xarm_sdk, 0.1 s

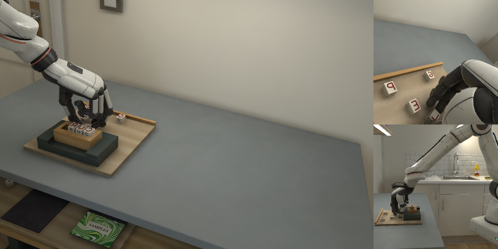R 514 -372 38, 0 -4 -100, 15 -99 4, 21, tips 21 45 176, 34 87 178, 9 87 178, -14 57 94, -30 55 85. Camera -332 -539 539, 86 -11 -50, -6 -99 10
arm.set_servo_cartesian([513.9, -372.1, 38.1, 177.5, 0.1, 8.6])
arm.set_gripper_position(130)
arm.move_thumb(21.4, 44.8, 176.4)
arm.move_index(34.1, 86.7, 177.8)
arm.move_middle(8.8, 87.0, 177.8)
arm.move_ring(-14.1, 56.9, 93.6)
arm.move_little(-30.2, 55.3, 84.6)

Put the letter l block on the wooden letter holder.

arm.set_servo_cartesian([513.8, -372.1, 38.2, 177.5, 0.1, 8.5])
arm.set_gripper_position(115)
arm.move_thumb(21.4, 44.8, 177.4)
arm.move_index(34.1, 85.1, 177.7)
arm.move_middle(9.8, 87.0, 177.8)
arm.move_ring(-14.2, 57.1, 93.3)
arm.move_little(-29.9, 55.4, 84.2)
